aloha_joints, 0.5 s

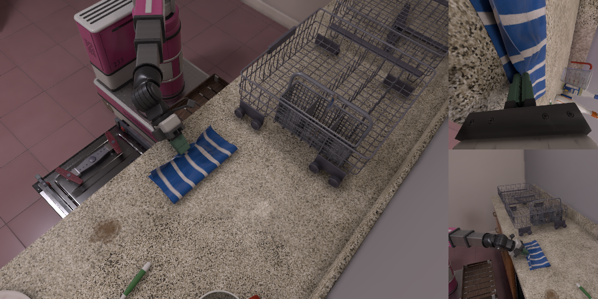R joints 42 100 123 113 35 -61 43, 652 -516 28, 79 -3 -62, 62 -2 79, 2. Camera 1077 -877 906, -32 43 -85, 75 66 5
[0.731, 1.745, 0.123, 0.113, 0.616, -1.064, 0.758, 0.02]

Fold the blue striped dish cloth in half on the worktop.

[0.731, 1.745, 0.123, 0.113, 0.616, -1.064, 0.758, 0.28]
